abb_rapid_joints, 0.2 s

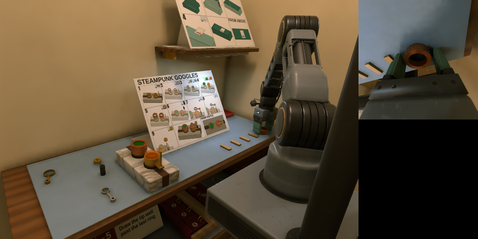R joints 51 42 97 0 41 141, 363 -378 880, 0 0 -100, -21 -98 0, 65. Torso joints 528. Base. Camera -129 553 1291, 71 -60 -36, -64 -77 3
MoveAbsJ [51.3,42.3,96.9,0.0,40.8,140.7], vmax, fine, tool0;
g_MoveTo 64.8;
Set_torso [528.0];
Set_base [0.0,0.0,0.0];

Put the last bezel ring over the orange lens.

g_MoveTo 41.8;
Set_base [0.1,0.0,0.0];
